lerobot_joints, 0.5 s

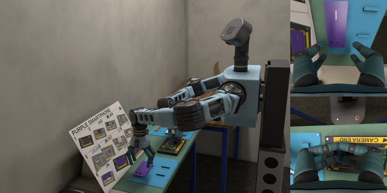R joints 66 14 -85 91 -98 102 169, 356 -19 831, -30 -14 -94, 1 99 -15, 0, tips 19 -6 109, 19 7 108, -19 14 109, -19 -14 109. L joints 106 74 -120 111 -91 74 -142, 427 342 874, 0 0 -100, -100 -4 0, 63, tips 19 40 131, 19 -40 131, -19 -40 131, -19 40 131. Torso joints 673. Base. Camera -43 1345 1512, 38 -88 -29, -92 -39 -4
{"right_j1.pos": 66.2, "right_j2.pos": 14.4, "right_j3.pos": -84.8, "right_j4.pos": 91.4, "right_j5.pos": -98.1, "right_j6.pos": 101.7, "right_j7.pos": 169.3, "right_grip.pos": 0, "right_thumb_x.pos": 18.6, "right_thumb_y.pos": -6.3, "right_thumb_z.pos": 108.5, "right_index_x.pos": 18.6, "right_index_y.pos": 6.9, "right_index_z.pos": 108.5, "right_middle_x.pos": -18.6, "right_middle_y.pos": 14.1, "right_middle_z.pos": 109.4, "right_ring_x.pos": -18.6, "right_ring_y.pos": -14.1, "right_ring_z.pos": 109.1, "left_j1.pos": 105.9, "left_j2.pos": 73.7, "left_j3.pos": -119.8, "left_j4.pos": 111.0, "left_j5.pos": -91.3, "left_j6.pos": 74.5, "left_j7.pos": -141.6, "left_grip.pos": 57, "left_thumb_x.pos": 18.6, "left_thumb_y.pos": 40.1, "left_thumb_z.pos": 130.9, "left_index_x.pos": 18.6, "left_index_y.pos": -39.5, "left_index_z.pos": 131.1, "left_middle_x.pos": -18.6, "left_middle_y.pos": -39.6, "left_middle_z.pos": 131.1, "left_ring_x.pos": -18.6, "left_ring_y.pos": 39.8, "left_ring_z.pos": 131.1, "t1.pos": 673.1, "forward.pos": 0.0, "left.pos": 0.0, "turn_left.pos": 0.0}

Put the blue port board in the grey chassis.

{"right_j1.pos": 66.0, "right_j2.pos": 13.8, "right_j3.pos": -86.0, "right_j4.pos": 90.5, "right_j5.pos": -99.7, "right_j6.pos": 101.1, "right_j7.pos": 169.1, "right_grip.pos": 0, "right_thumb_x.pos": 18.6, "right_thumb_y.pos": -4.9, "right_thumb_z.pos": 107.7, "right_index_x.pos": 18.6, "right_index_y.pos": 5.5, "right_index_z.pos": 107.4, "right_middle_x.pos": -18.6, "right_middle_y.pos": 11.1, "right_middle_z.pos": 107.4, "right_ring_x.pos": -18.6, "right_ring_y.pos": -11.0, "right_ring_z.pos": 107.5, "left_j1.pos": 105.9, "left_j2.pos": 73.7, "left_j3.pos": -119.8, "left_j4.pos": 111.1, "left_j5.pos": -91.3, "left_j6.pos": 74.5, "left_j7.pos": -141.6, "left_grip.pos": 57, "left_thumb_x.pos": 18.6, "left_thumb_y.pos": 39.5, "left_thumb_z.pos": 130.9, "left_index_x.pos": 18.6, "left_index_y.pos": -39.1, "left_index_z.pos": 131.1, "left_middle_x.pos": -18.6, "left_middle_y.pos": -39.2, "left_middle_z.pos": 131.0, "left_ring_x.pos": -18.6, "left_ring_y.pos": 39.4, "left_ring_z.pos": 131.0, "t1.pos": 673.1, "forward.pos": -0.1, "left.pos": -0.2, "turn_left.pos": 0.0}
